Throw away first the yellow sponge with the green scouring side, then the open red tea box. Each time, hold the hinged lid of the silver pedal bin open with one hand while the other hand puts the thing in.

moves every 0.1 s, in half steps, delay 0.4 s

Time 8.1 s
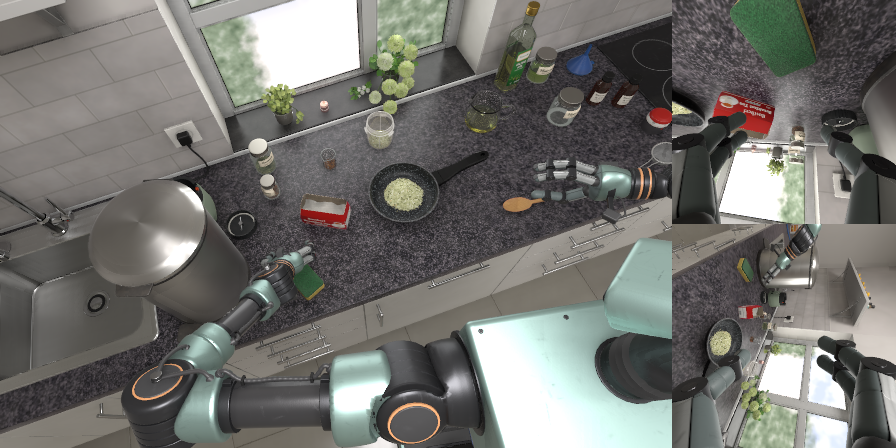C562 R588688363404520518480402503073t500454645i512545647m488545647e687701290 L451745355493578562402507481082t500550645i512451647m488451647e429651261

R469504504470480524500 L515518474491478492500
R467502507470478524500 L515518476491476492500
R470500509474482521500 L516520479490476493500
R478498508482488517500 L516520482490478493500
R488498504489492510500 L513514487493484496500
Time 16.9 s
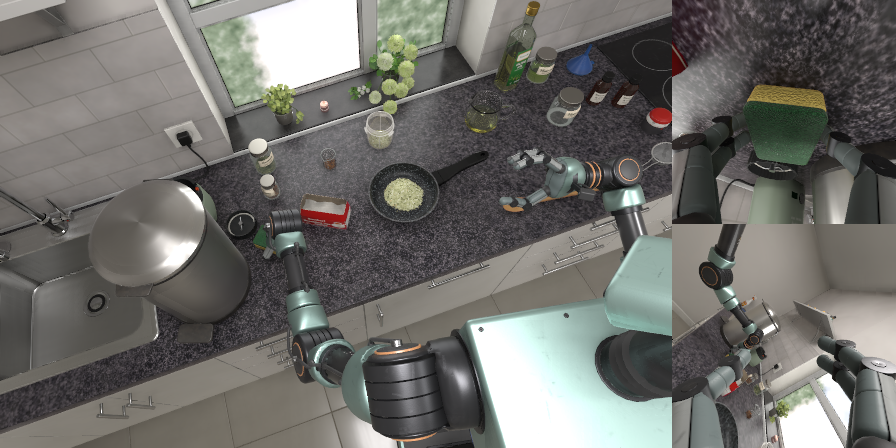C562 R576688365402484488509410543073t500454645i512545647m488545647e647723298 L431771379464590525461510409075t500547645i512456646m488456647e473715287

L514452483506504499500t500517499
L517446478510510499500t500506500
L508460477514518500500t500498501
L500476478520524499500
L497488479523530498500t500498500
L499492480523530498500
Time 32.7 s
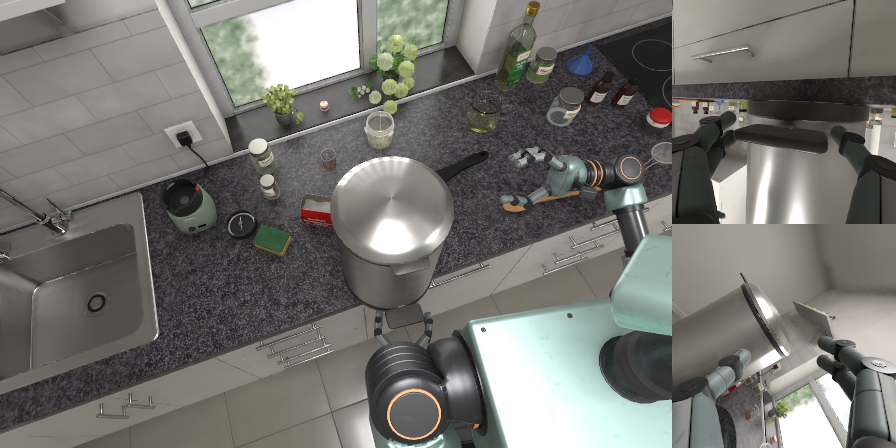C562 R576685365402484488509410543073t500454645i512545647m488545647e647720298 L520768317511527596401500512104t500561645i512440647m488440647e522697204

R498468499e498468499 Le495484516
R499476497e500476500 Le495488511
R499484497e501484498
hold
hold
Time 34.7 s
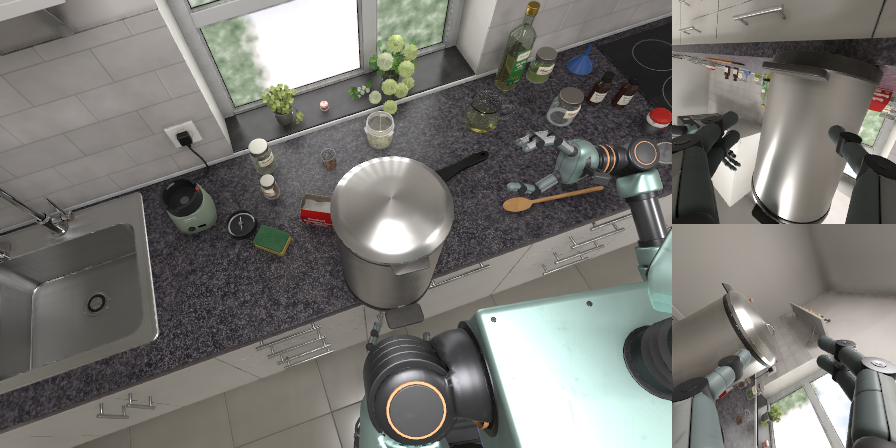C562 R575674365402484488509410543073t500454645i512545647m488545647e647709298 L517746302536507593408519534100t500559646i512442647m488442647e500679199

L500442496515524474500
L500442496515524474500
L499440497516524475500
L499440497516522475500
L500442496515522474500
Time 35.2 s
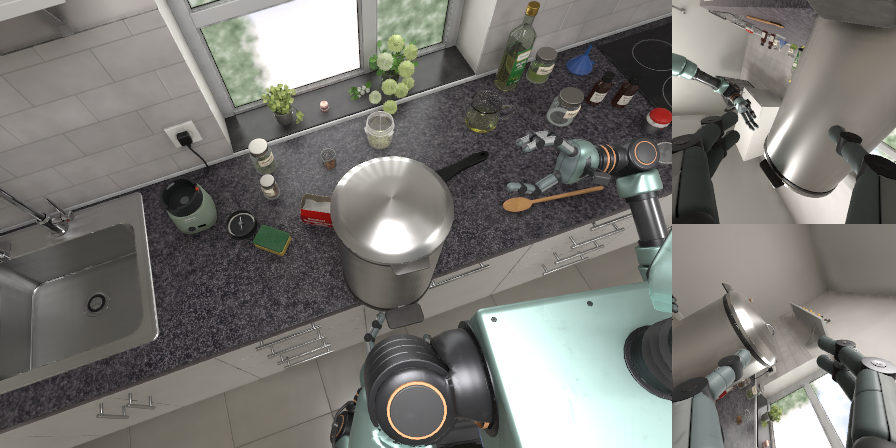C562 R575674365402484488509410543073t500454645i512545647m488545647e647709298 L517729301555484582425534557100t500559646i512442647m488442647e487679201

L500440496516524472500
L499442497515524474500
L499440497516524475500
L501440498516524475500
R501498498 L501438503515524474500
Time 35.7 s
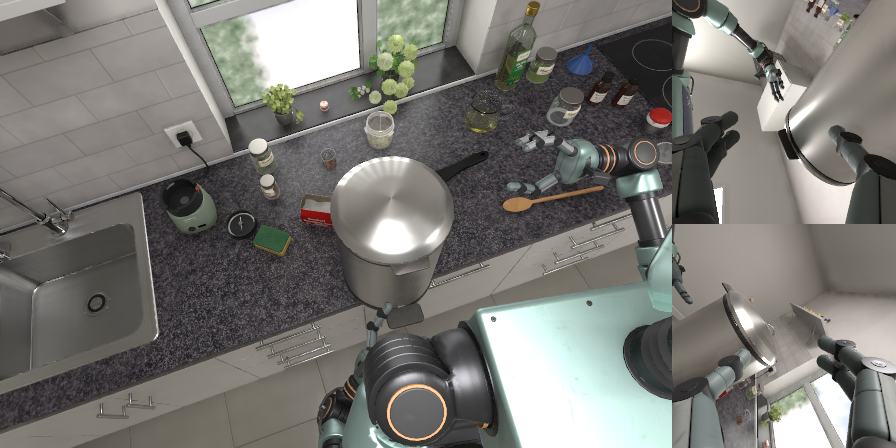C562 R575674365402484488509410543073t500454645i512545647m488545647e647709298 L517713300564459565449540576100t500559646i512442647m488442647e481681206

L500442507514522475500
L505452515512518482500
L510462521509512487500
L512468522504506493500
R500498500 L511470516
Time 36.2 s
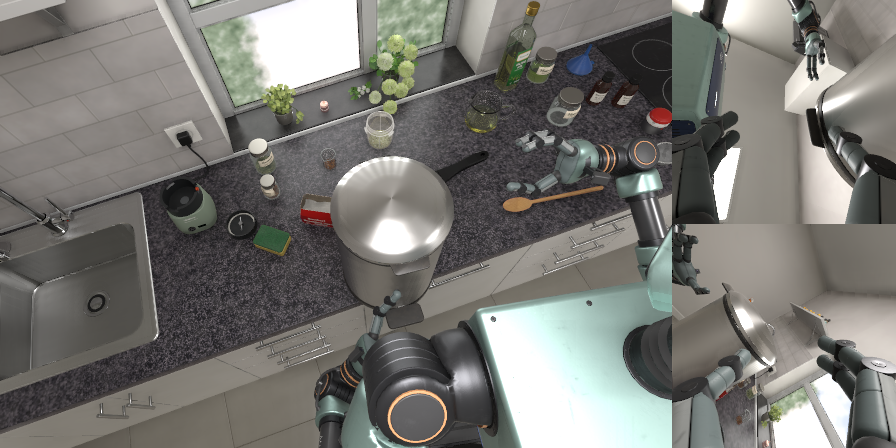C562 R575674365402484488509410543073t500454645i512545647m488545647e647709298 L516697300563436544476538590100t500559646i512442647m488442647e480686211

R491498506500496500500 L506462509500500500500
R479500515501488498500 L502450501
R460502529503480499500 L499436502
R445502541503472499500 L496428507
R435502549503468499500 L495424511t500499500
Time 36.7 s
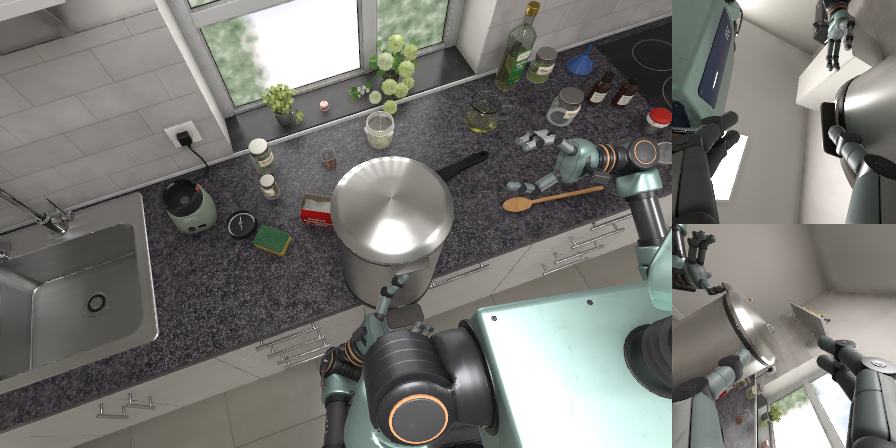C562 R575674365402484487509410543073t500454645i512545647m488545647e645709299 L519687305562431537484535592100t500559646i512442647m488442647e481689214

R434502548501468498500 L495426516
R427500539501468498500 L497426519
R425498528503472499500 L497430519t500499500
R437498512503482499500 L497446515
R460498500500490500500 L499466509
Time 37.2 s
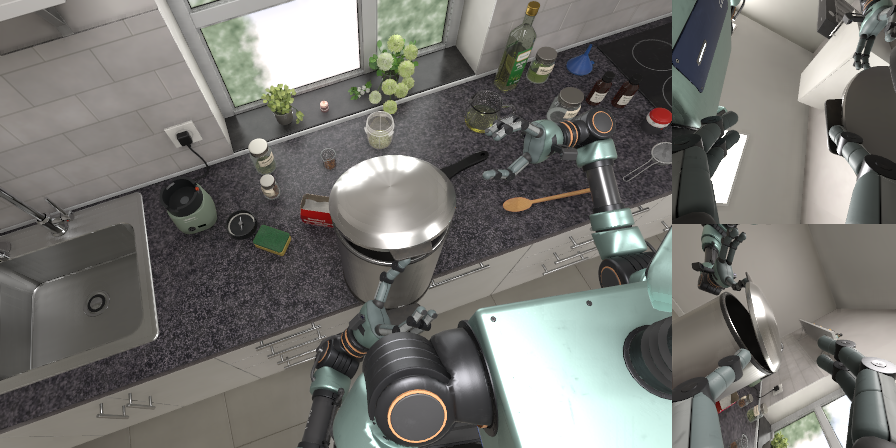C562 R561675376409484462498410543073t500454645i512545647m488545647e624702321 L518669308562431538484536592101t500560646i512442647m488442647e463677215

R482498495 L503480502
L505492496
hold
hold
hold
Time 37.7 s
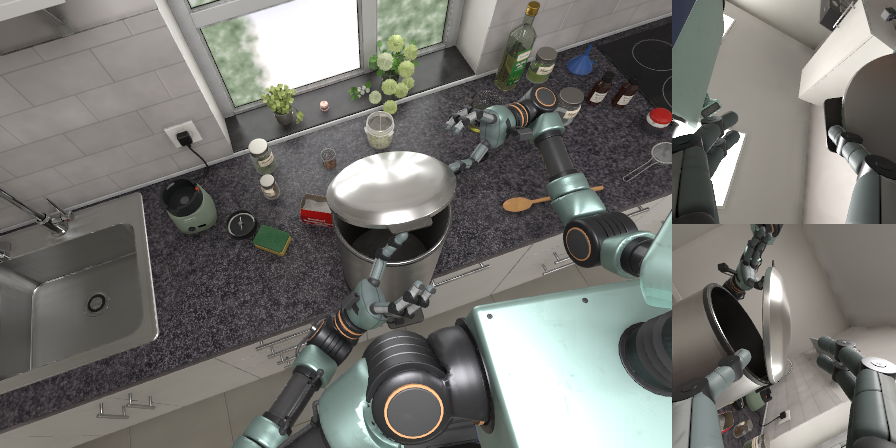C562 R546675379416484448491409541073t500454645i512545647m488545647e611691332 L517657312562431538484536592100t500559646i512442647m488442647e446665226

hold
R501498498 L503498499
hold
hold
hold
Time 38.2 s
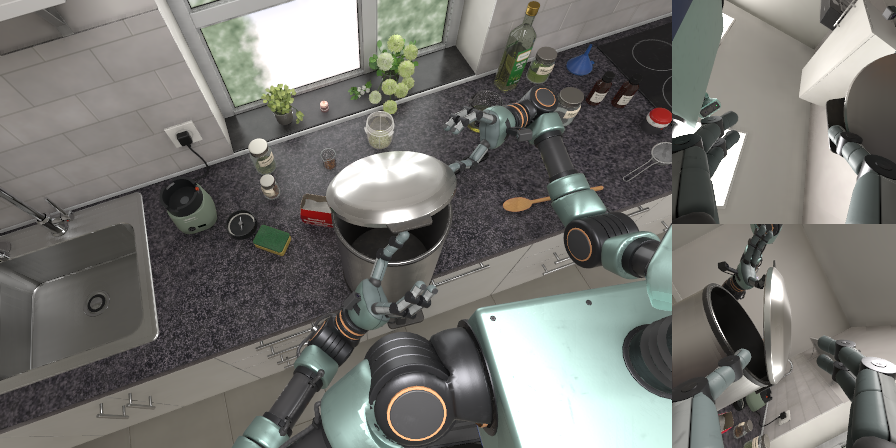C562 R546675379416485448491409541073t500454645i512545647m488545647e611691331 L517657312561431538484536592100t500559646i512442647m488442647e447665226

hold
R490500489t500504500i500496500m500496500 Lt500496500i500503500m500504500
R475500479t500512500i500488500m500488500 Li500509500
R464500472t500512500 Lt500496500i500504500m500504500
R461498472498500499500t500512500i500488500m500488500 Lt500497500i500504500m500505500
R470494480493498496500t500504499i500497499m500497499 Li500503500
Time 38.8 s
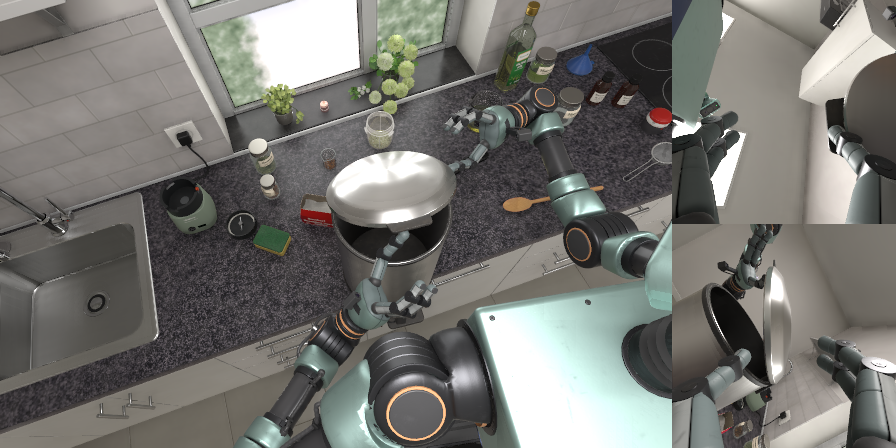C562 R546675379416485448491409541073t500454645i512545647m488545647e610692331 L517657312561431538484536592100t500558646i512442647m488442647e447666225

R479490491487498491500t500515497i500488498m500488498 Lt500498500m500505500
R492488502482500488500t500502500i500498500m500498500 Lt500497500
R497486508477500488500t500514497i500489498m500489498 L504498498t500496500
R498484511477500488500t500523492i500484495m500484495 L505498484t500493500i500505500m500505500
R498484511477502488500t500500501i500501501m500501501 L502502471500498500500t500498500i500501500m500501500
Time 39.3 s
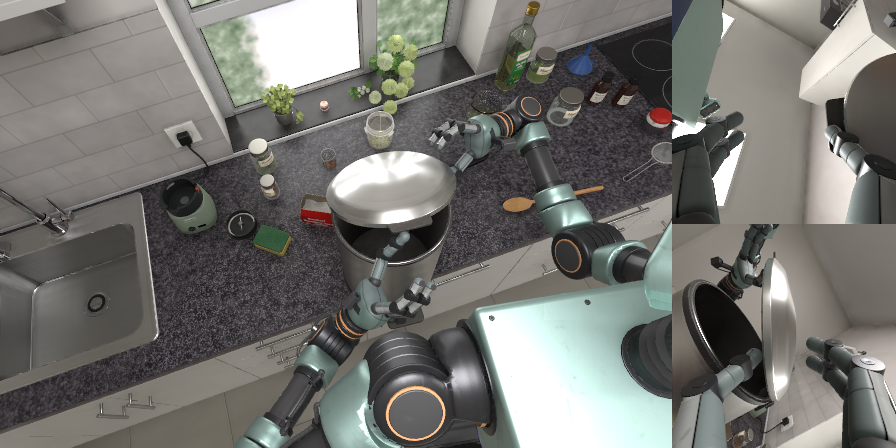C562 R537674373416485448489411544046t500468645i512532646m488532646e604693327 L517657312561431538484536592089t500554645i512449647m488448647e447666225

R499484513477502488500 L491514463498496499500t500494500i500505500m500505500
R499484513475502486500t500490503i500510503m500510503 L475526465495492497500t500502500i500498500m500498500
R497486515475502486500t500494501i500505501m500505501 L453542484491486496500
R499486516474502488500i500502500m500502500 L435556505488482497500t500503500
R498486518474502488500t500502500 L425560521488480497500
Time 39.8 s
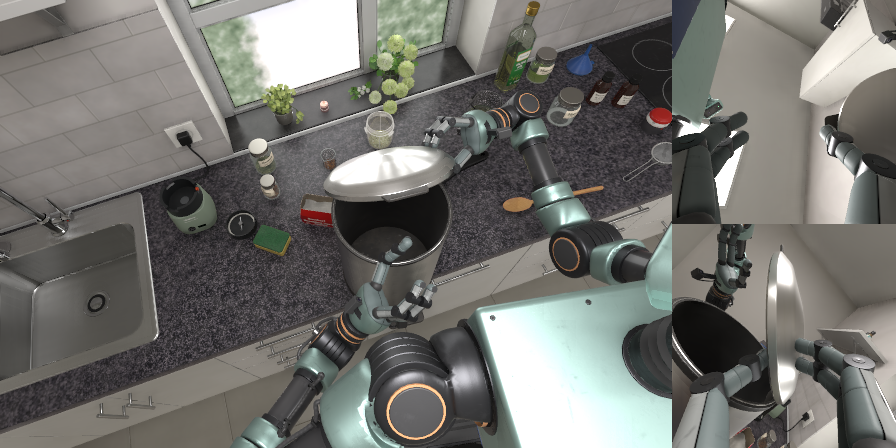C562 R535671376414485452479424562027t500476644i512521645m488521645e604692328 L517658308561431538483536592079t500549645i512453647m488453647e444660226

R497486519474502488500 L419562526483478496500
R497486519476502489500t500506499 L421560530481476497500
R499488521476502489500t500507499 L423560534475476498500
R498492518478502490500t500507499 L428562537472478499500
R499494516481502493500t500507499 L432564539470480502500
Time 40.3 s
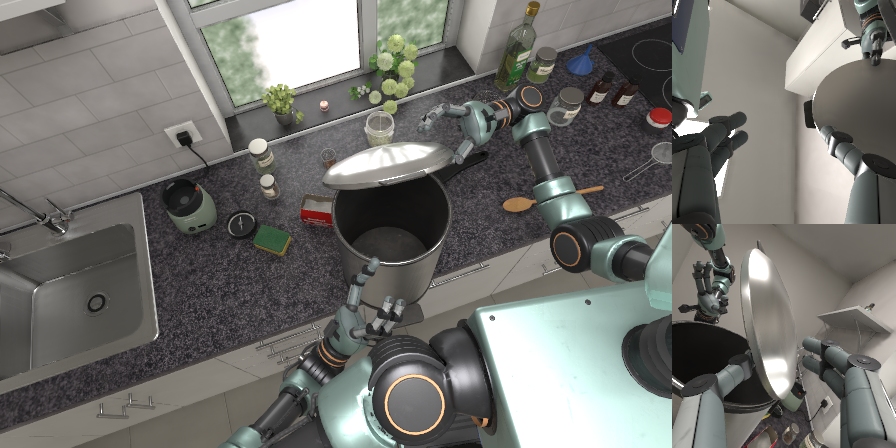C562 R534668381411485456472444578046t500465646i512528647m488528647e604690330 L501671308552434554471546584082t500550646i512451647m488451647e442656226

R500496514484502492500t500506499 L436566544469482504500
R501496513484502492500t500506499 L441568547466482504500
R501496510487502494500 L447566549465484503500
R502496508491500496500t500504499 L452568552462486504500
R502498504494500498500 L458566554463488505500
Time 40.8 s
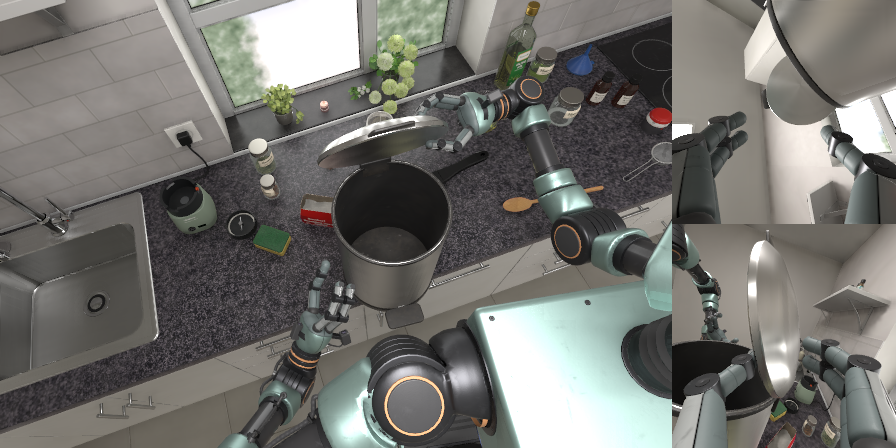C562 R533666386409484461469463587041t500470646i512528647m488528647e604688333 L480689319539450577456564564082t500550646i512451647m488451647e442656227

Rt500502499 L461564553463488505500
R504498498t500501499 L465564554463488505500
L469564551462488504500
R504498498t500500499 L472562551462488504500
Rt500499500 L475560550463488505500
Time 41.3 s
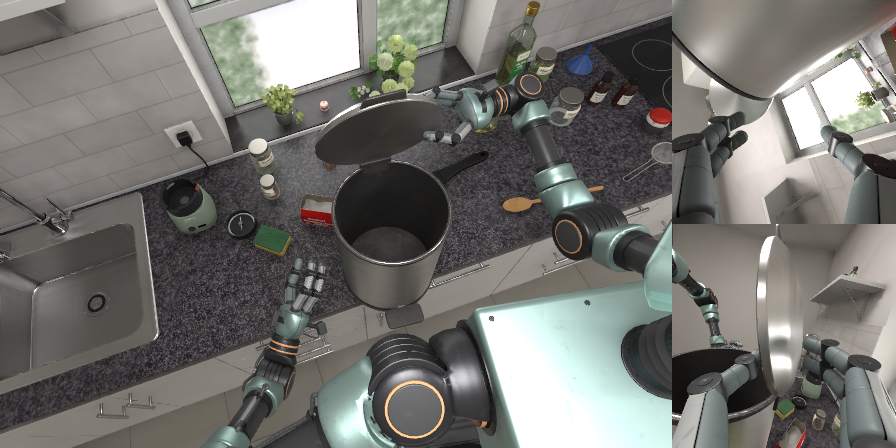C562 R532666389408485463468473591038t500473645i512528647m488528647e604687334 L465708334530479593447578534082t500550646i512451647m488451647e441659230

L476556549463486505500
L479552544465486503500
Rt500499501 L485544538469488504500
Rt500499501 L487536532473490504500
L486532529475490505500
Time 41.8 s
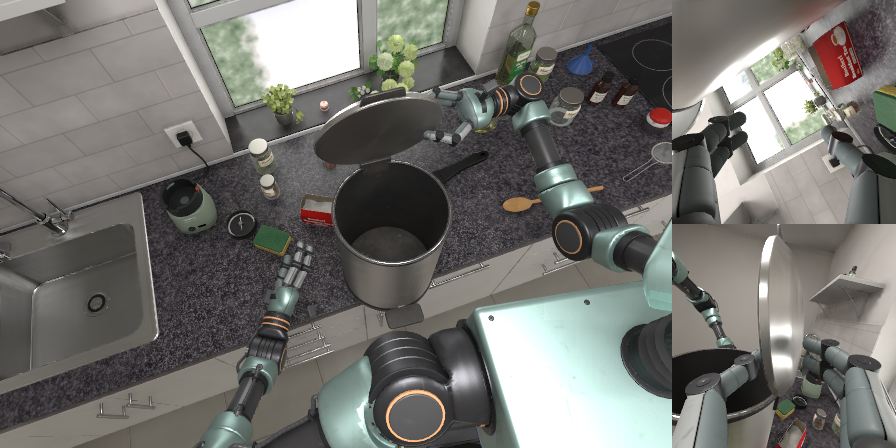C562 R532666389408485463468473591038t500473645i512528647m488528647e605687334 L456726348519512597442582501082t500550646i512451647m488451647e444667232

Rt500499500 L487530527475490505500
L487530527473488504500
L483528527473486504500
L481524526472484506500
L481524526472482506500
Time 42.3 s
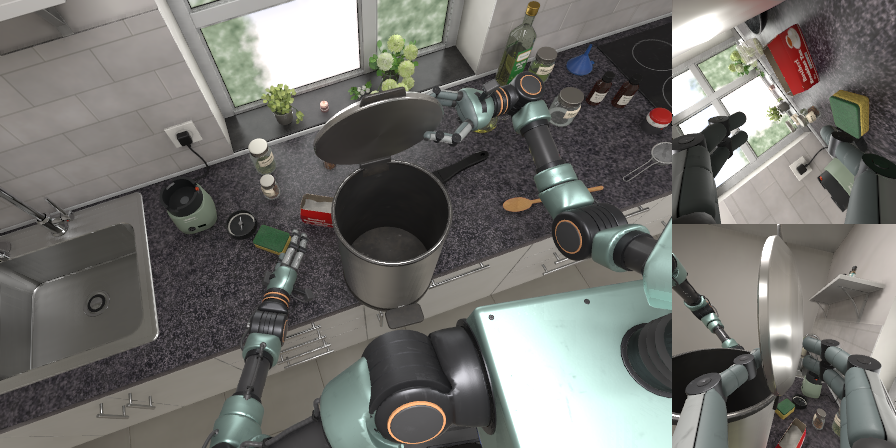C562 R532666389408485463468473591040t500471646i512528647m488528647e605687334 L451738358508538592441576474082t500550646i512451647m488451647e448676236

L482524524470482507500
L483524522467482507500
L481522521467482507500
L481520519468482505500
L481518519467480507500
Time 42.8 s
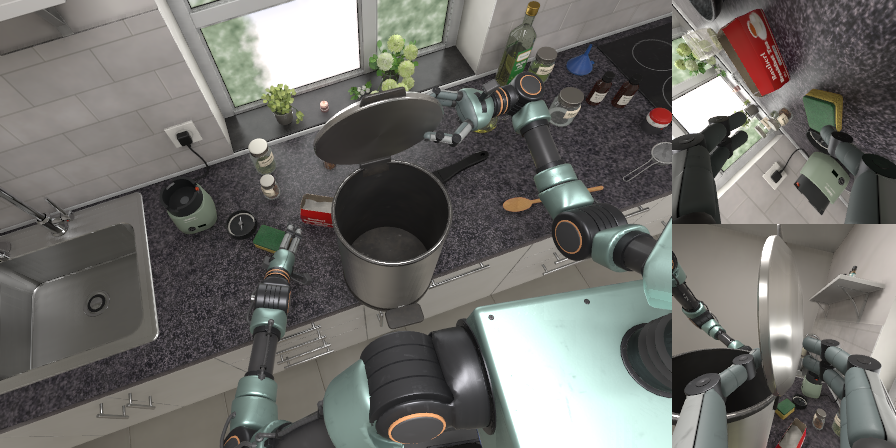C562 R532666389408485463468473591040t500471645i512528647m488528647e604687334 L445747365494560580444564448082t500550646i512451647m488451647e454688244

L483518515467480507500
L484516514468482505500
L487512513470482507500
L492506509477486506500
L497504505483490504500
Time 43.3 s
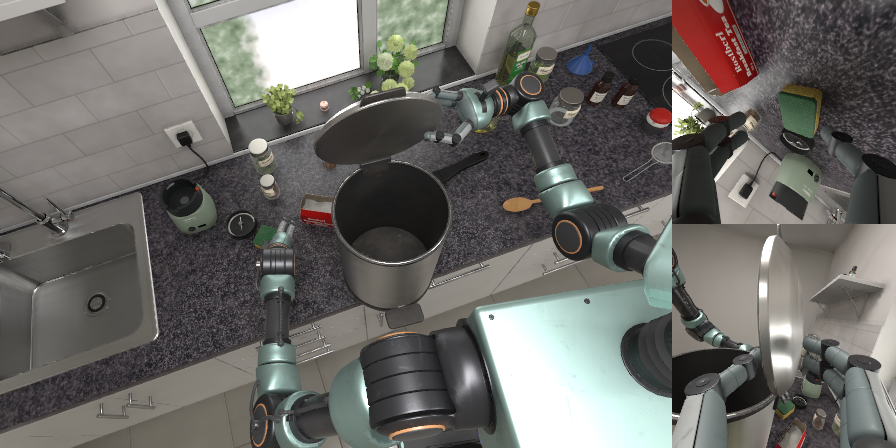C562 R532666389408485463468473591040t500471645i512528647m488528647e604687334 L439753370479578559451544425082t500550646i512451647m488451647e462697257

hold
L501498498
L499496497
hold
hold
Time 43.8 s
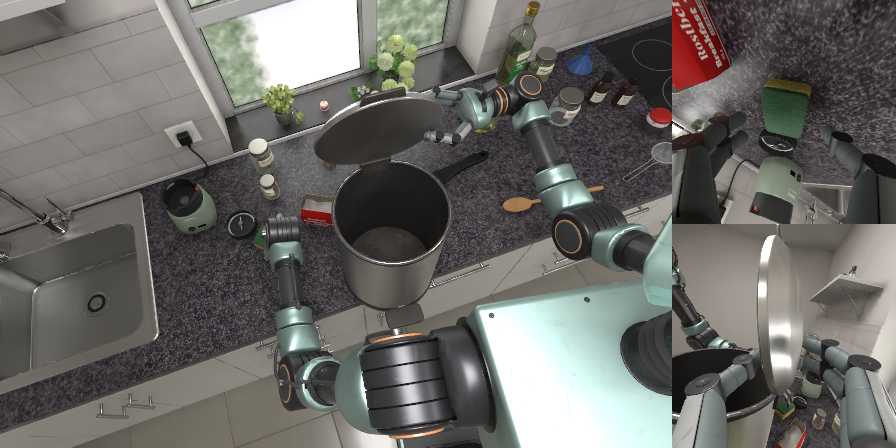C562 R532666389408485463468473591040t500471645i512528647m488528647e604687334 L436757373469589534462521410082t500550646i512451647m488451647e470702275

hold
L504496498
R505496496
R505496496
hold
hold
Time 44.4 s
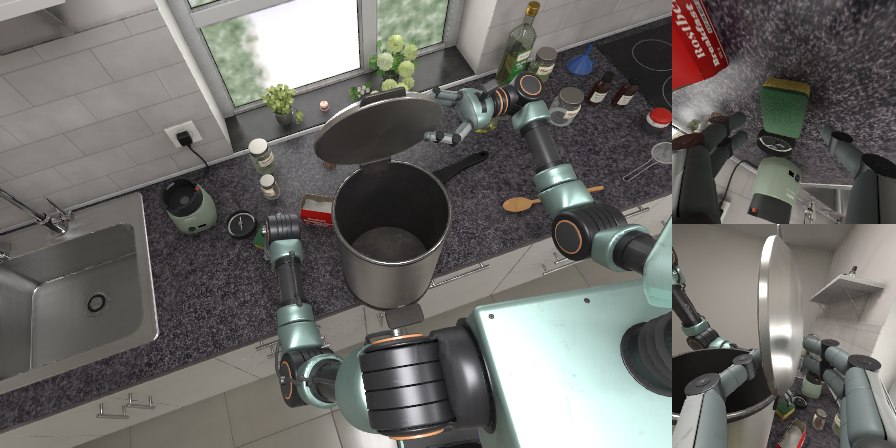C562 R532666389408485463468473591040t500471645i512528647m488528647e604687334 L435757373469589534462521410082t500550646i512451647m488451647e470702275

Rt500504500i500496500m500496500 L499506502t500498500i500502500m500502500
Rt500512500i500488500m500488500 L496518507t500495500
Rt500512500i500488500m500488500 L492532512499500502500t500498500
Rt500503500i500495500m500495500 L487540516t500497500m500502500
Rt500500499i500501499m500502499 L487540516t500495500i500503500m500504500
Rt500502498i500499498m500501499 L490536512500500500500
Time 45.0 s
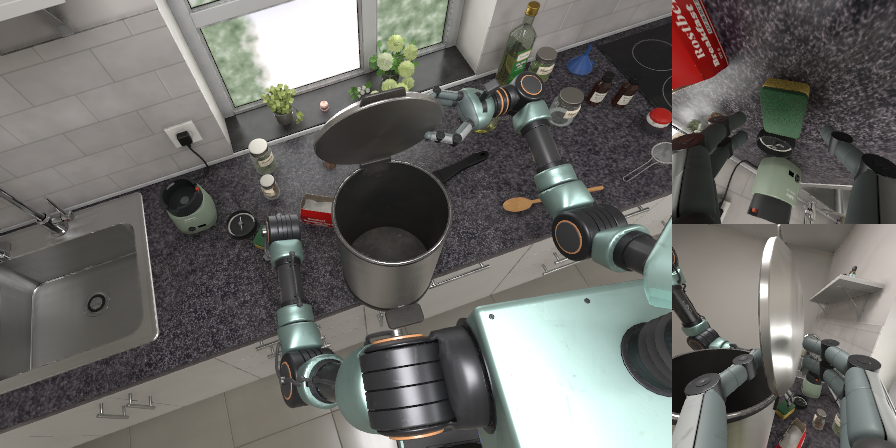C562 R532666389408485463468473591037t500472645i512527647m488527647e605687334 L435758374469589534462521410081t500549646i512451647m488452647e471703276

L493526507t500503500i500500499m500499500
Rt500508498i500495499m500495499 L495514504i500499500
L499504502
Rt500506499
Ri500494499
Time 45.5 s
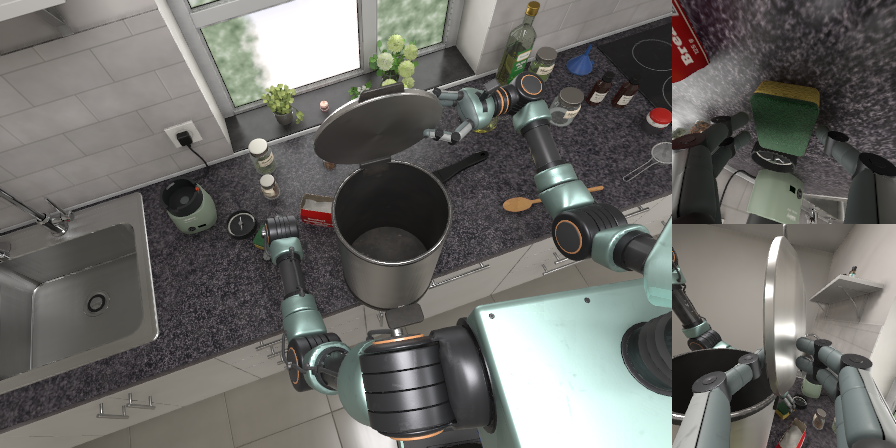C562 R532666389408485463468473591027t500477645i512521646m488521646e604687334 L431769378468589534462520410071t500543646i512454647m488456647e474703283

Lt500502500
Lt500496500i500504500m500504500
Lt500489500i500512500m500512500
Lt500489500
Lt500488500i500512500m500512500
Lt500488500i500512500m500512500
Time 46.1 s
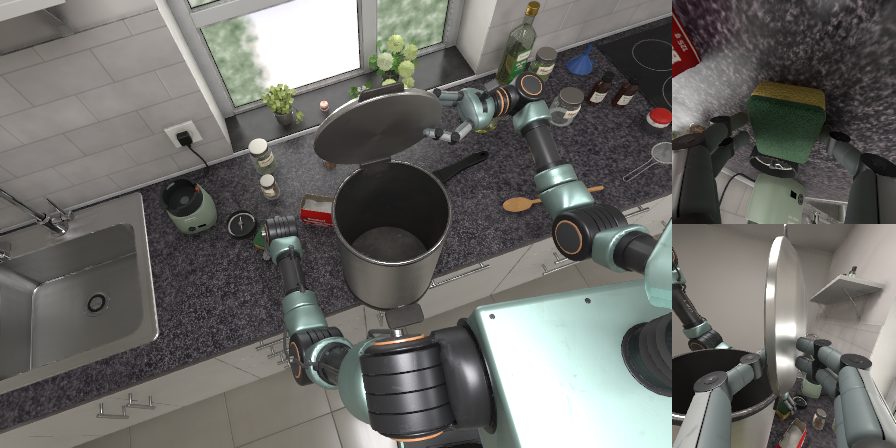C562 R532666389408485463468473591024t500478646i512520647m488519646e604687334 L431770378468589533461520410076t500547645i512454647m488454647e474702284

Lt500496499i500503499m500503499
Lt500491499i500507499m500507499
Lt500487497i500511498m500510498
Li500511498
Li500510498
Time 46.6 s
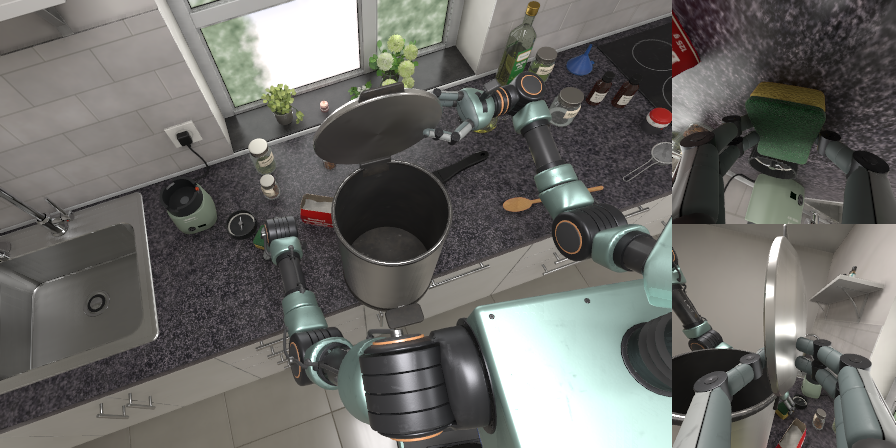C562 R532666389408485463468473591024t500478646i512520647m488519646e605687334 L431770378468589534461520410053t500535646i512465647m488466647e474702284

Lt500490498i500510499m500509499
Lt500490498i500509499
Lt500490498i500509499
Lt500490498i500509499m500508499
L502496497i500509498
L505482496500502500500i500508499
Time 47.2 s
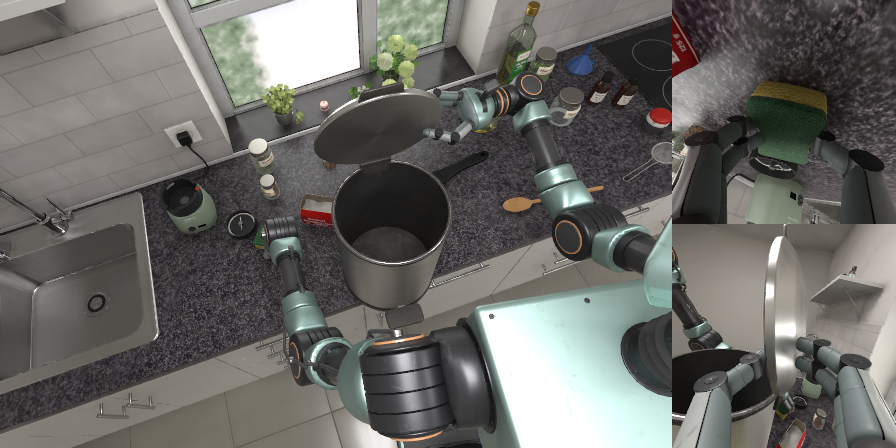C562 R532666389408485463468473591024t500478646i512520647m488519646e605687334 L431770378468589534461521410039t500528645i512472646m488473646e474702284

L506462494500504500500t500494499i500506499m500505499
L510434492498510499500t500496499i500505499m500503499
L518410488498518499500t500497500i500504500m500502500
L526398481498524499500t500497500i500503500m500502500
L534396477498528499500t500497500m500502500
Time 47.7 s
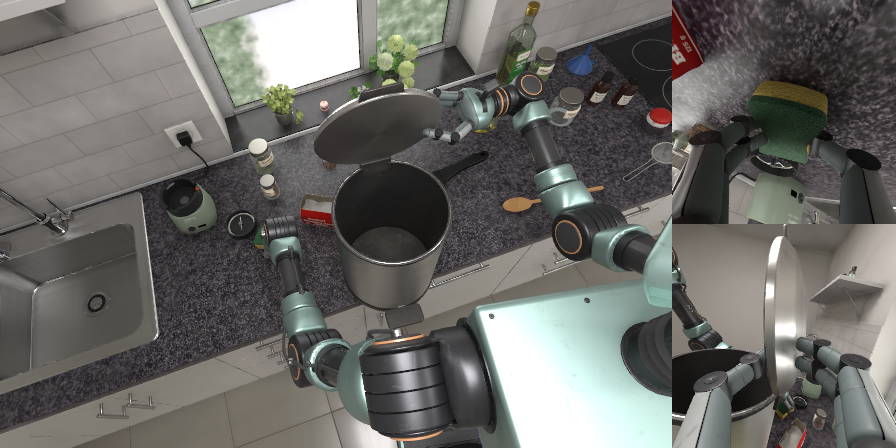C562 R532666389408485463468473591024t500478646i512520647m488519646e604687334 L431766378469589534460521411035t500526645i512474647m488475646e473702282

L537398476496532500500i500503499
L537398476496532500500t500496499m500502500
L534398477497532498500t500496499
L534400477497532498500
L536396478496532500500m500503499
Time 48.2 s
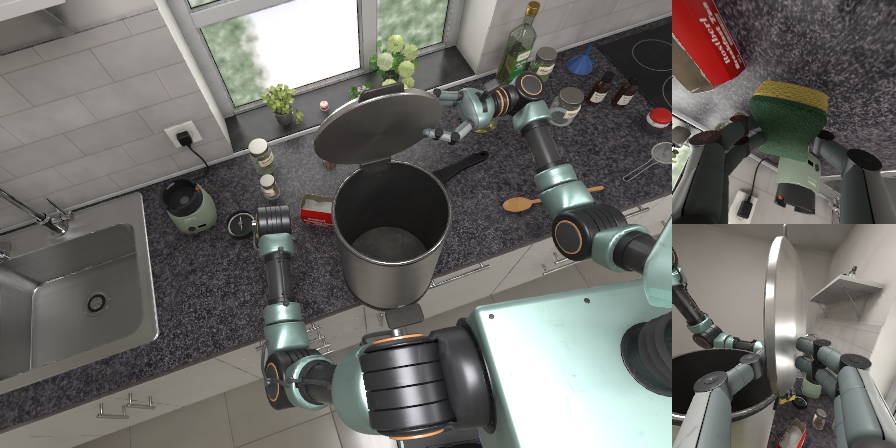C562 R532666389408485463468473591024t500478646i512520647m488519646e605687334 L438741374478590538441519421041t500530646i512472648m488473647e462697272

L536396478494532498500t500493499i500506499m500505499
L536396478494532498500t500491498i500507498m500506498
L537396476494532498500i500508498
L541400474497532498500
L545400472497534498500t500493498i500506499
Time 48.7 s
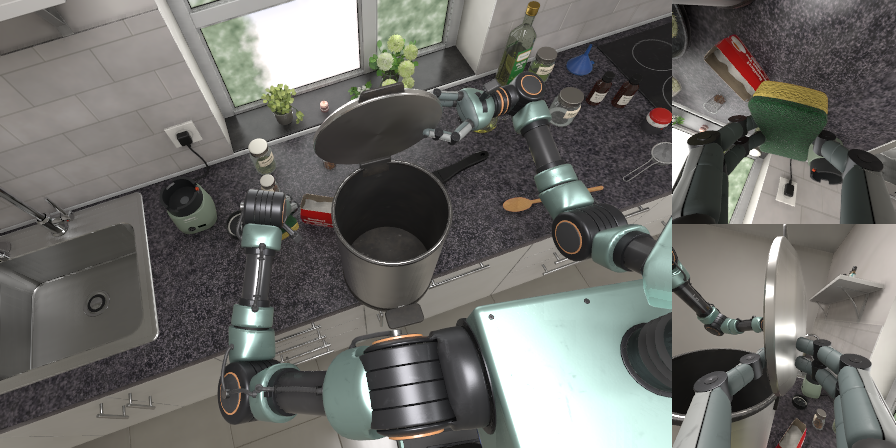C562 R532666389408485463468473591024t500478646i512520647m488519646e605687334 L448715368490591539421516441043t500531646i512471647m488472647e446682268

L550408470498534499500i500505499m500504499
L557414470499536497500t500494499
L564426470502536497500m500503500
L571438472504536498500
Rm500498500 L576454475507536497500
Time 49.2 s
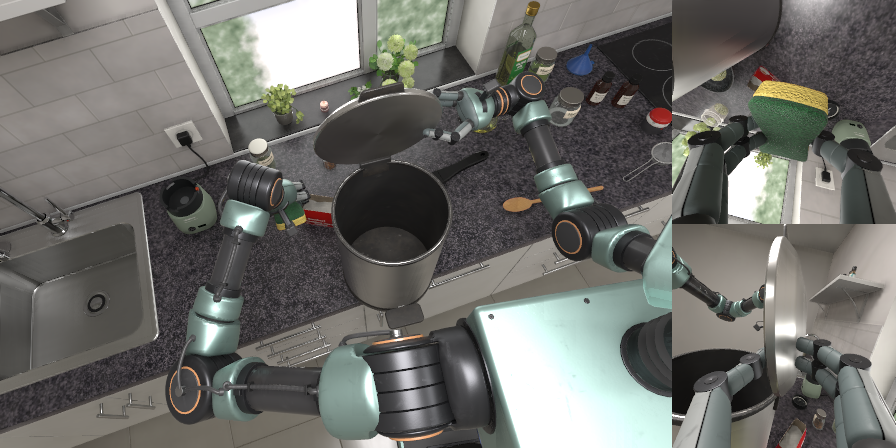C562 R532666389408485463468473591024t500478646i512520647m488519646e605687334 L460689361502593537407515467040t500529646i512472647m488473646e435664269

L581466481509536494500t500494499
L585478483510536492500i500504499
L584490488512534493500t500495499
L588496490513534491500
L586502491514532490500
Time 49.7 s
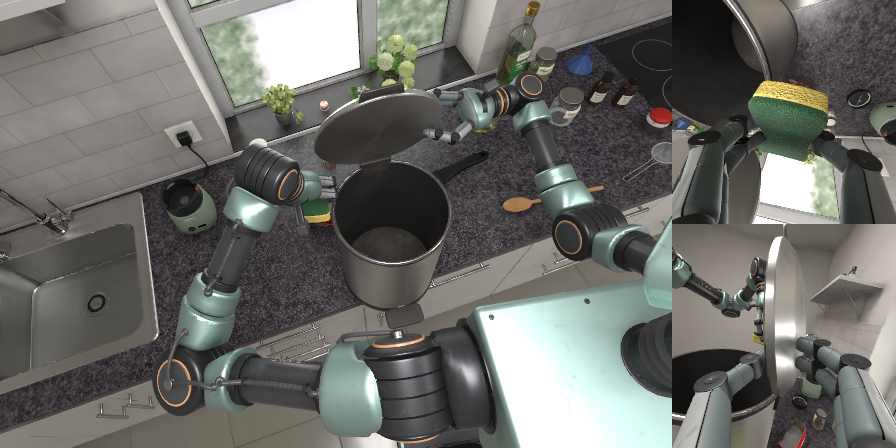C562 R532666389408485463468473591024t500478646i512520647m488519646e605687334 L479674355517591538402519501041t500530646i512472647m488472647e435662274

L580510490512530489500t500494498i500505499
L570520491510526492500t500493498i500506499m500505499
L550534492509518494500
L530550493505510496500t500491498i500508498m500507498
L513560494501504498500t500490498
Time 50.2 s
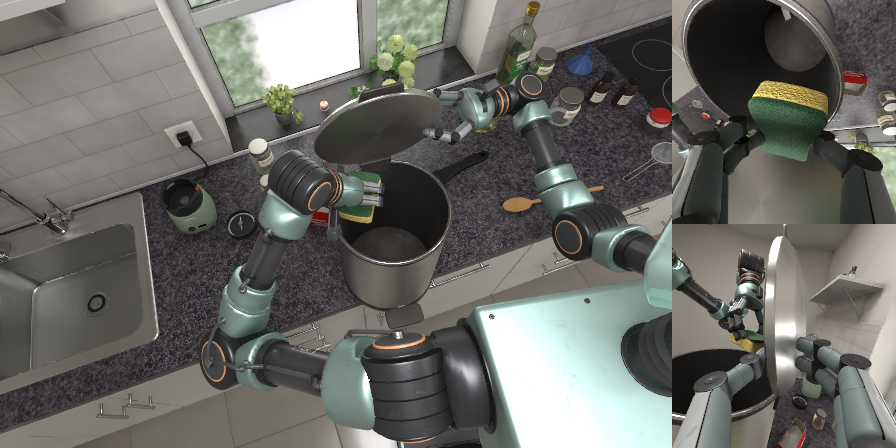C562 R532666389408485463468473591024t500478646i512520647m488519647e605687334 L502674353536584540409524532041t500530646i512472647m488472647e446679283

L505562496
L501550498t500492498
L501534498t500494498i500505499m500504499
L501516498t500495499i500504500m500503500
Lt500496500
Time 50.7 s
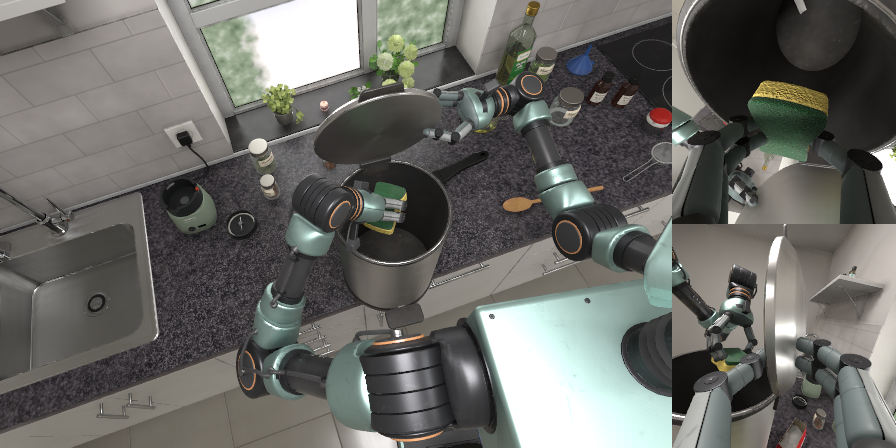C562 R532666389408485463468473591024t500478646i512520647m488519647e605687334 L509688352543581539413526542038t500528646i512473646m488474646e455691276

Lm500503500
hold
Lt500495499i500504499m500503499
Lt500496498
L502498497t500501499i500499500m500498500
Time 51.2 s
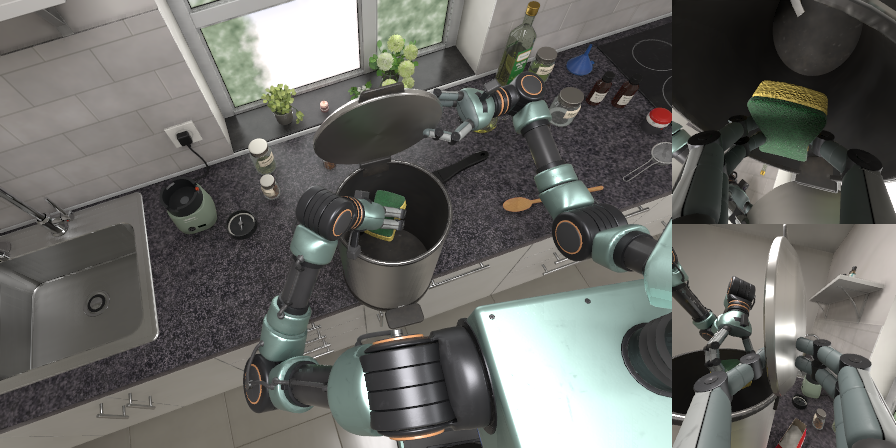C562 R532666389408485463468473591024t500478646i512520647m488519647e605687334 L509692353543581539413526542041t500530646i512472647m488473647e457693273

Lt500510500i500490500m500489500
Lt500514500i500484500m500483500
Lt500513499i500485499m500485499
Lt500510499m500489499
Lt500504499i500496499m500496499
Lm500499500
Lt500499500
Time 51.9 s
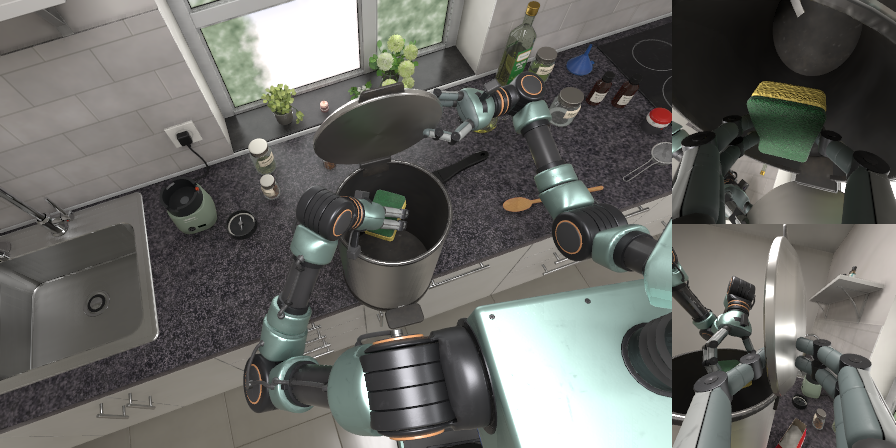C562 R532666389408485463468473591024t500478646i512520647m488519647e605687334 L509692352543582539413526542065t500542646i512460647m488460647e457693273

hold
hold
hold
L501482498t500508500i500491500m500492500
L499462497t500509500m500491500
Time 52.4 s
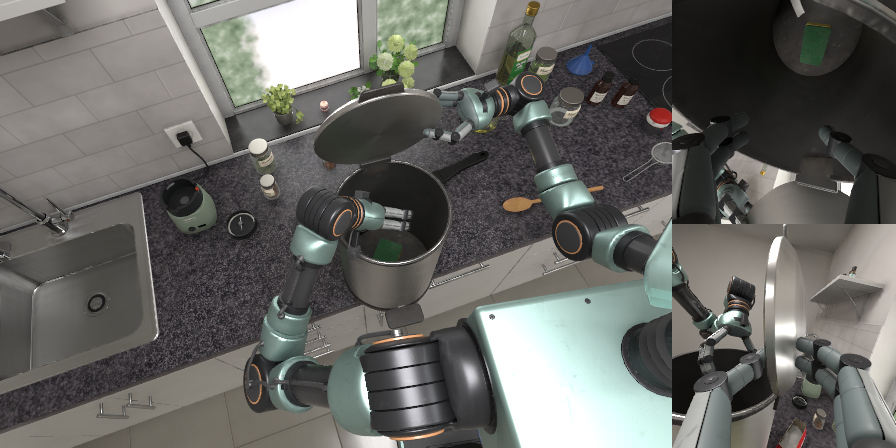C562 R532666389408485463468473591024t500478646i512520647m488519647e605687334 L509692352543582539413526542077t500547645i512454646m488454646e457693273

L491436499498498499500
L480422501496494500500
L456430505488488500500m500499500
L435454508482482498500
L418476509478476498500
L410494511476474496500
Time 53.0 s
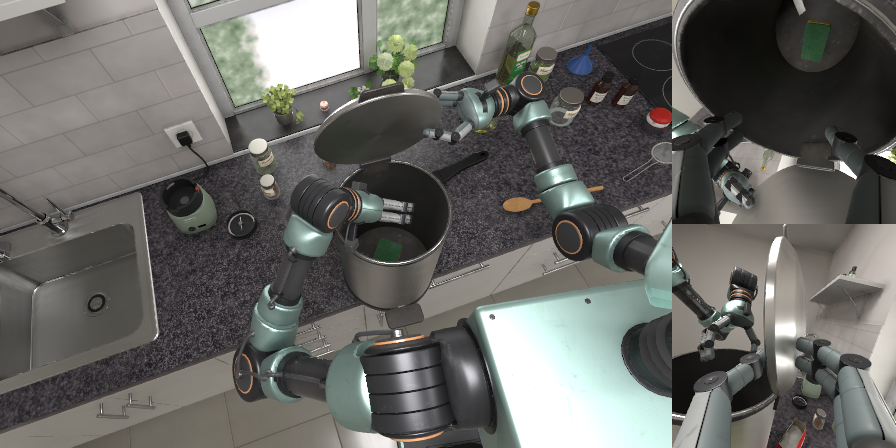C562 R532666389408485463468473591024t500478646i512520647m488519647e605687334 L507680353542582539412527539093t500556645i512446646m488445647e451685280

L410508511477472495500
L411518512477470492500
L417524511478470493500
L423530512479470491500
L431538515482470491500
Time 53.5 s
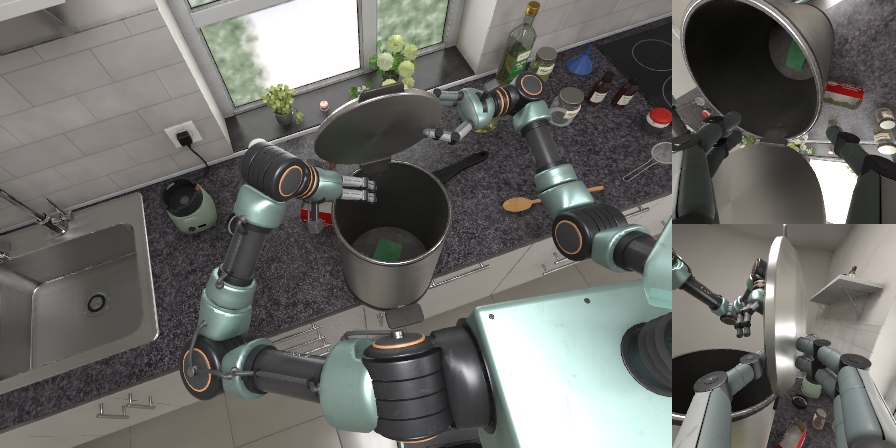C562 R532666389408485463468473591024t500478646i512520647m488519647e605687334 L485675356538588530407535514094t500556645i512445646m488445647e437666276

L439544518482470491500
L453548522482468491500
L462554526483466489500
L473562530485466490500
L484566532485468493500
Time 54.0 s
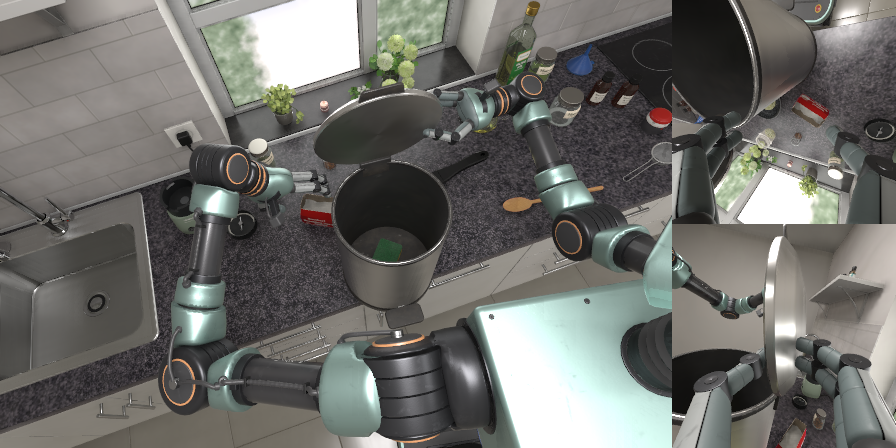C562 R532666389408485463468473591024t500478646i512520647m488519647e605687334 L465685360538589524412543481094t500556645i512445646m488445647e436664273

L493568536487468494500
L500572540487466494500
L505576544487466494500
L510576544487466494500
L511576545485466493500
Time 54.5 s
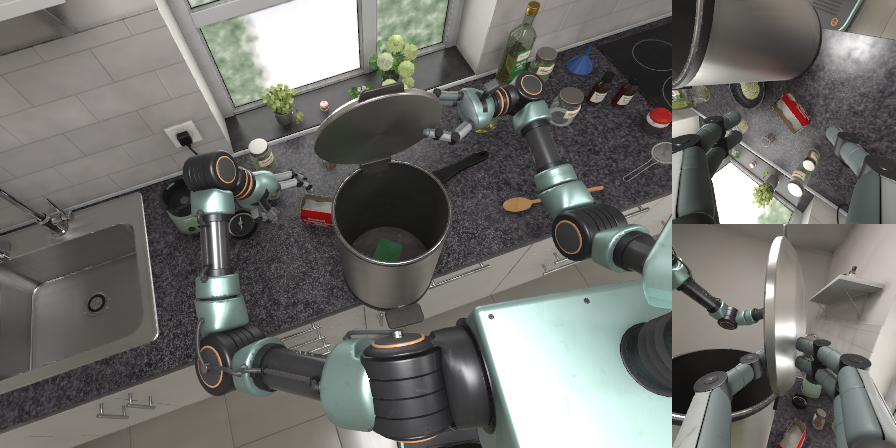C562 R532666389408485463468473591024t500478646i512520647m488519647e605687334 L457702369540589523427546449094t500556645i512445646m488445647e445678281

L512576544486466496500
L512576544486466496500
L510574540484466495500
L510574540484466495500
L509568537486470496500
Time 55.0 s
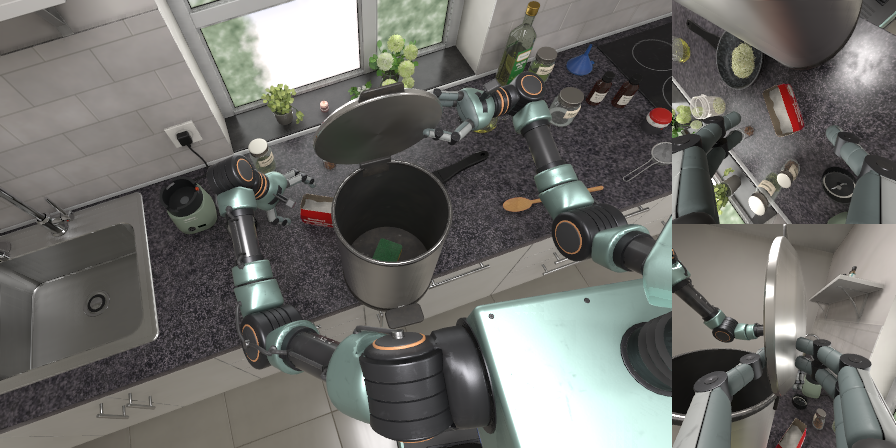C562 R532666389408485463468473591024t500478646i512520647m488519647e605687334 L458721380539589523448542426094t500556645i512445646m488445647e456687291

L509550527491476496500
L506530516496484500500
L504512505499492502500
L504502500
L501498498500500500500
